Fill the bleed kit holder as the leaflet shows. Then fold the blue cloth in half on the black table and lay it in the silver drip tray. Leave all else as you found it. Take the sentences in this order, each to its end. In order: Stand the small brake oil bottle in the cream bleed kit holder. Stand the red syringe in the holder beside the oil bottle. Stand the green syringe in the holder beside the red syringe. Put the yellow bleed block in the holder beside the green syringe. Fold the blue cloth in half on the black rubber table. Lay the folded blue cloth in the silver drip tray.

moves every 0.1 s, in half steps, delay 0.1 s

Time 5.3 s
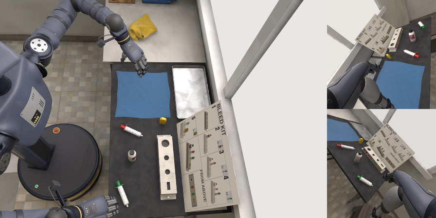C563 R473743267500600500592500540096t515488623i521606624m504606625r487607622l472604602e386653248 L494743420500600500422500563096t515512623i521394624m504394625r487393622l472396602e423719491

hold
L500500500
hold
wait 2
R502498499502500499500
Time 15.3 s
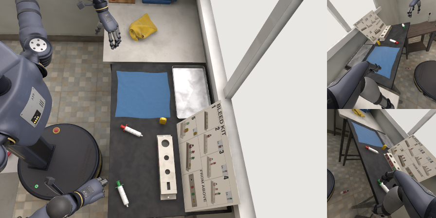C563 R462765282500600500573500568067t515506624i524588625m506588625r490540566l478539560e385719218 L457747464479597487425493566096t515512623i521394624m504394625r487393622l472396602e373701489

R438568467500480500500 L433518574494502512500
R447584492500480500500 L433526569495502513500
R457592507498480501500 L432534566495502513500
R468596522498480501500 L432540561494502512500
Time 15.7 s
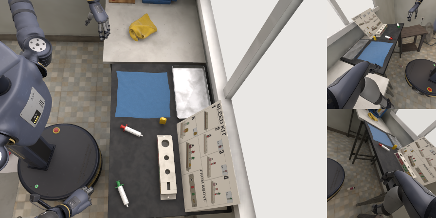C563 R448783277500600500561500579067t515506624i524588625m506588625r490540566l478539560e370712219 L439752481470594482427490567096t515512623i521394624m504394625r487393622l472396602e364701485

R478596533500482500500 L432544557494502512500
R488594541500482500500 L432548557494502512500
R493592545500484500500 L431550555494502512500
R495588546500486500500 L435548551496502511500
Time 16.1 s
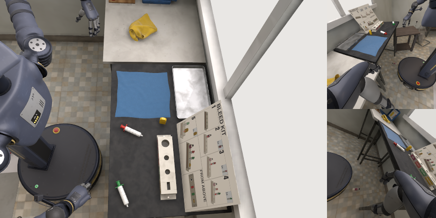C563 R445802284500600500550500586067t515506624i524588625m506588625r490540566l478539560e377718218 L426761492463590478428488568096t515512623i521394624m504394625r487393622l472396602e362701484

R497580546500486500500e558554506 L441542548495502509500
R498570538500488500500e551548509 L447536543495502509500
R499558531499490498500 L456532534497500508500
R496544524500492500500 L467524524498500505500
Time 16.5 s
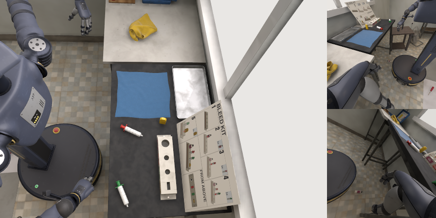C563 R444821295500600500541500591067t515506624i524588625m506588625r490540566l478539560e391733220 L412771503457586474430485569096t515512623i521394624m504394625r487393622l472396602e363704485

R499530516500494500500 L475516518
R500518509 L485508511499502503500
R500508504 L494504505
hold
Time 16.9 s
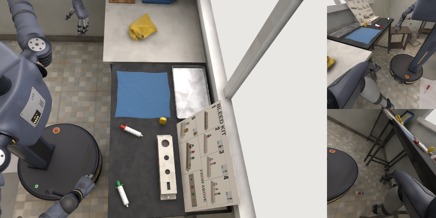C563 R444825297499600500538500592067t515506624i524588625m506588625r490540566l478539560e394737221 L408773506455585474430485570096t515512623i521394624m504394625r487393622l472396602e363705486

hold
hold
R499500498500498500500
R500504500 L500502500
R502510499e500508500 L500508500e497512499
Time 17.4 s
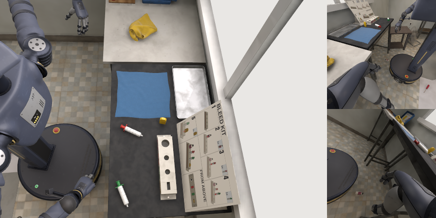C563 R444825297500600500538500593067t515506624i524588625m506588625r490540566l478539560e394737221 L408773506455585474430485570096t515512623i521394624m504394625r487393622l472396602e364705486

R500516500e499516498 L500516500e497520499
R500522500e499522498 L500522500e499524498
R500526500e497528499 L500528500e499528498
R500532500e497534499 L502534499e500534500
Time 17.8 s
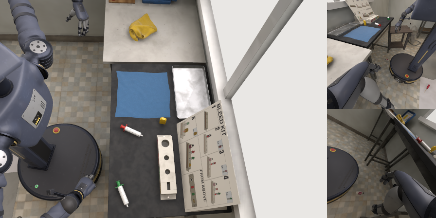C563 R444830297500600500538500593067t515506624i524588625m506588625r490540566l478539560e394742221 L408779506455585474430485570096t515512623i521394624m504394625r487393622l472396602e364710486

R500540500e500538500 L500540500e500540500
R500546500e503540501 L500544500e500540500
R500546500e503540501 L500544500e500538500
R500542500e500540500 L500542500e500538500
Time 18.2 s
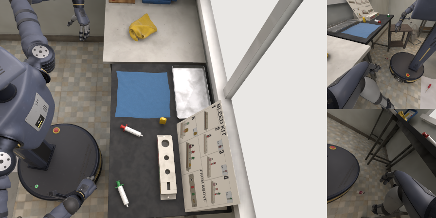C563 R444839297499600500538500593067t515506624i524588625m506588625r490540566l478539560e394749221 L408787506455585474430485570096t515512623i521394624m504394625r487393622l472396602e364717486

R500538500e497538499 L500538500e500538500
R500536500e499536498 L500536500e500536500
R500536500e499536498 L500536500e499538498
R500538500e499538498 L500538500e497540499
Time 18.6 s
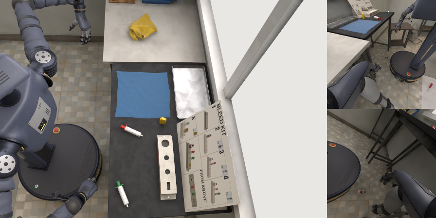C563 R444848297500600500538500593067t515506624i524588625m506588625r490540566l478539560e394757221 L408796506455585474430485570096t515512623i521394624m504394625r487393622l472396602e364725486

R500540500e500540500 L500540500e499540498
R500542500e500540500 L500542500e500540500
R500538500e500538500 L500540500e500538500
R500536500e497536499 L500536500e499536498
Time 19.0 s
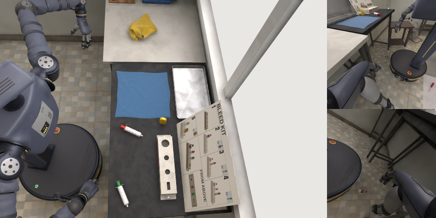C563 R444857297499600500538500593067t515506624i524588625m506588625r490540566l478539560e394766221 L408805506455585474430485570096t515512623i521394624m504394625r487393622l472396602e364734486

R499536498e497536499 L500536500e499536498
R499538498e500536500 L500536500e499538498
R500538500e500538500 L500538500e499538498
R500538500e500538500 L500538500e499538498
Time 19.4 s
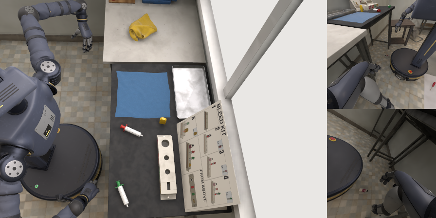C563 R444866297500600500538500593067t515506624i524588625m506588625r490540566l478539560e394777221 L408814506455585474430485570096t515512623i521394624m504394625r487393622l472396602e364745486

R500538500e500538500 L500538500e499538498
R500538500e500538500 L500536500e499538498
R500538500e500540500 L500538500e499538498
R500542500e500542500 L500542500e499540498
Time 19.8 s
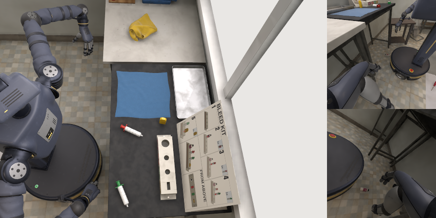C563 R444873297499600500538500593067t515506624i524588625m506588625r490540566l478539560e394783221 L408821506455585474430485570096t515512623i521394624m504394625r487393622l472396602e364751486

R502542499e500542500 L500542500e497542499
R500540500e500540500 L500540500e497540499
R500538500e500538500 L500538500e499538498
R500540500e500540500 L500540500e500538500
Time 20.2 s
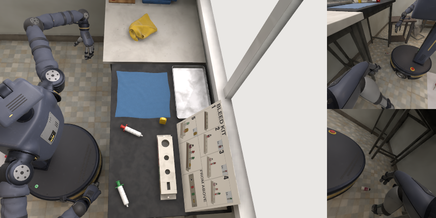C563 R444883297499600500538500593067t515506624i524588625m506588625r490540566l478539560e394792221 L408831506455585474430485570096t515512623i521394624m504394625r487393622l472396602e364760486

R500540500e500540500 L500540500e500538500
R500538500e500538500 L500538500e499538498
R500536500e499538498 L500536500e497538499
R500540500e497540499 L500540500e497540499
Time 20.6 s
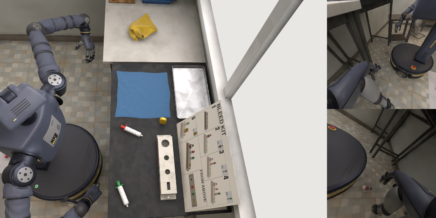C563 R444891297500600500538500593067t515506624i524588625m506588625r490540566l478539560e394801221 L408839506455585474430485570096t515512623i521394624m504394625r487393622l472396602e364769486

R500538500e500538500 L500538500e500538500
R500538500e500538500 L500538500e500538500
R500538500e499538498 L500538500e499538498
R500540500e500540500 L500540500e499540498
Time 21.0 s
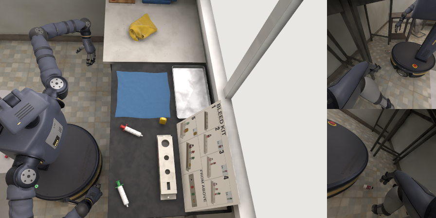C563 R444900297500600500538500593067t515506624i524588625m506588625r490540566l478539560e394810221 L408848506455585474430485570096t515512623i521394624m504394625r487393622l472396602e364778486

R500540500e500540500 L500540500e497540499
R500540500e500538500 L500540500e500538500
R500538500e500536500 L500538500e500536500
R500534500e500534500 L500534500e499534498
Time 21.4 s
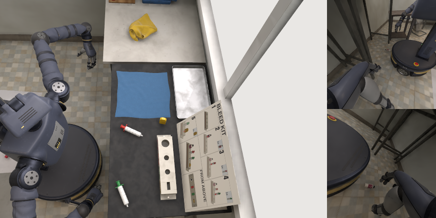C563 R444909297499600500538500593067t515506624i524588625m506588625r490540566l478539560e394819221 L408857506455585474430485570096t515512623i521394624m504394625r487393622l472396602e364787486

R500534500e499534498 L500534500e499534498
R500538500e499538498 L500538500e499538498
R500540500e497542499 L500540500e497542499
R500538500e497540499 L500538500e497540499
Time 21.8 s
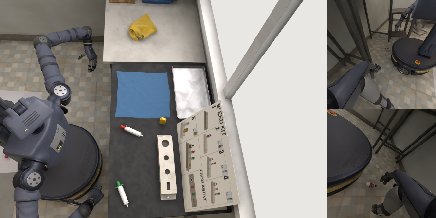C563 R444917297499600500538500593067t515506624i524588625m506588625r490540566l478539560e394827221 L408865506455585474430485570096t515512623i521394624m504394625r487393622l472396602e364795486

R500534500e499534498 L500532500e497536499
R500528500e499530498 L500526500e497532499
R500520500e496524497 L500520500e497526499
R500514500e497516499 L500514500e499516498
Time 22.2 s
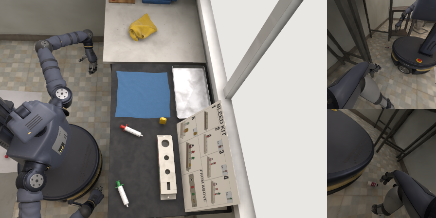C563 R444924297500600500538500593067t515506624i524588625m506588625r490540566l478539560e394836221 L408872506455585474430485570096t515512623i521394624m504394625r487393622l472396602e364804486

L500508500
hold
R500502500
hold
hold
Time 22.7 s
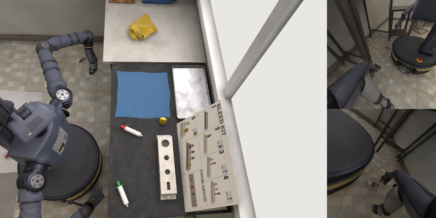C563 R444925297500600500538500593067t515506624i524588625m506588625r490540566l478539560e394837221 L408873506455585474430485570096t515512623i521394624m504394625r487393622l472396602e364805486

hold
R509512520501498502500
R517524541502496504500
R526534559502496508500
R531540570502494508500
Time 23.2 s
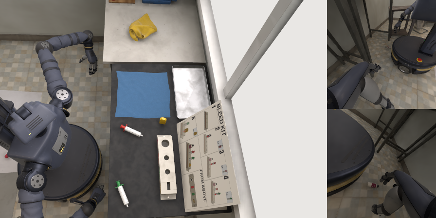C563 R447929303497600501536500593067t515506624i524588625m506588625r490540566l478539560e401844225 L408873506455585474430485570096t515512623i521394624m504394625r487393622l472396602e364805486

R534544577502492508500
R535544579502492510500
R537544578502492510500
R537544578502494508500e568548565
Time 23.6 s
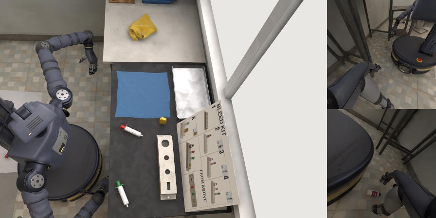C563 R454938320489599502530501595067t515506624i524588625m506588625r490540566l478539560e417858237 L408873506455585474430485570096t515512623i521394624m504394625r487393622l472396602e364805486

R535544579502492508500
R537544573502490510500
R542548560502488514500
R545548543502486519500
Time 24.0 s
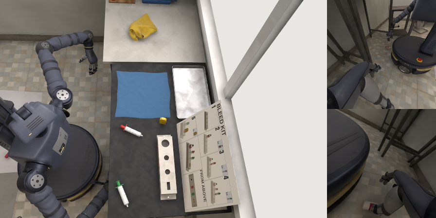C563 R461947335482598503525502597067t515506624i524588625m506588625r490540566l478539560e428865250 L408873506455585474430485570096t515512623i521394624m504394625r487393622l472396602e363806486

R541538507504482522500
R535528475504480522500
R528518460505484520500
R521512459504486518500
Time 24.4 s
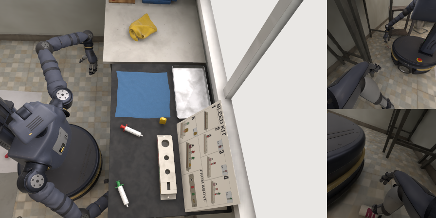C563 R469956337466594502511502599067t515506624i524588625m506588625r490540566l478539560e436871266 L408873506455585474430485570096t515512623i521394624m504394625r487393622l472396602e363806486

R516510464502488514500
R512508474502492510500
R507504486501496506500
hold
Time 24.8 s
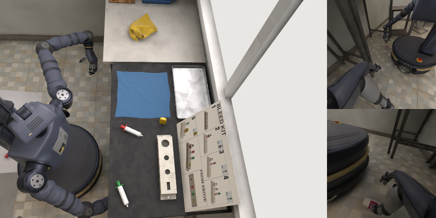C563 R473958330455589502502499600067t515506624i524588625m506588625r490540566l478539560e439872274 L408873506455585474430485570096t515512623i521394624m504394625r487393622l472396602e364806486

hold
hold
R500504500 L500504500
R500514500e502510499 L500514500e500512500
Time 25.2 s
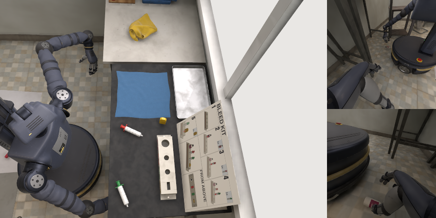C563 R473958329454589501502500600067t515506624i524588625m506588625r490540566l478539560e440872275 L408873506455585474430485570096t515512623i521394624m504394625r487393622l472396602e364806486

R500530500e503528496 L500530500e499528498
R500542500e501542497 L502542499e499540498
R500550500e499548507 L500550500e500546500
R500552500e499546512 L500552500e500546500
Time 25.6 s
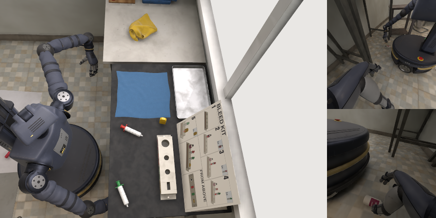C563 R473964329454589501502500600067t515506624i524588625m506588625r490540566l478539560e440878276 L408880506455585474430485570096t515512623i521394624m504394625r487393622l472396602e364811486

R500546500e500542504 L500544500e500542500
R500542500e500540500 L500540500e497540499
R500540500e499540498 L499540498e497540499
R500540500e500540500 L500542500e499540498
